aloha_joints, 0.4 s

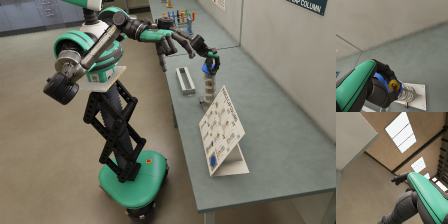R joints 75 70 -40 105 47 -74 29, 553 -406 1398, 47 -25 -85, 86 -8 50, 96, tips 15 -10 123, 24 103 125, 6 103 125, -10 40 66, -22 39 59. L joints 79 24 -83 75 43 -100 103, 590 161 1077, 0 0 -100, -56 -83 0, 20, tips 14 -29 123, 23 -65 124, 5 -64 123, -10 -40 62, -21 -39 57. Torso joints 406. Base. Camera 765 -1126 1740, -28 76 -58, 96 27 -11
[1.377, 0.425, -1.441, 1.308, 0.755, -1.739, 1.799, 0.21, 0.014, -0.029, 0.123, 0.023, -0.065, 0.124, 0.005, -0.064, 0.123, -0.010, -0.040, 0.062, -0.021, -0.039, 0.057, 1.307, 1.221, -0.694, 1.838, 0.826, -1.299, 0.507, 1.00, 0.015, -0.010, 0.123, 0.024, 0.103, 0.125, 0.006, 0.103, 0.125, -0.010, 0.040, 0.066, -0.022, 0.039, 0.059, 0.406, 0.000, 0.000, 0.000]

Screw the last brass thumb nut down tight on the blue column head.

[1.378, 0.446, -1.443, 1.337, 0.751, -1.720, 1.766, 0.05, 0.020, -0.067, 0.106, 0.021, -0.041, 0.116, 0.005, -0.044, 0.115, -0.010, -0.040, 0.058, -0.021, -0.040, 0.053, 1.307, 1.221, -0.694, 1.839, 0.826, -1.299, 0.508, 1.00, 0.015, -0.009, 0.124, 0.024, 0.103, 0.125, 0.006, 0.103, 0.125, -0.010, 0.040, 0.066, -0.021, 0.039, 0.059, 0.406, 0.000, 0.000, 0.001]
